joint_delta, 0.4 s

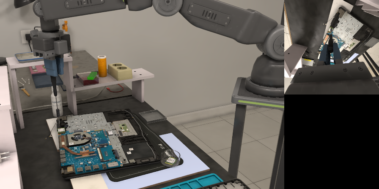R joints -22 65 33 0 81 -144, 596 189 216, 0 1 -100, -24 -97 -1, 13. Camera 42 901 477, 34 -87 -36, -93 -36 0

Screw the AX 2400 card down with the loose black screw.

R500494516498490326494
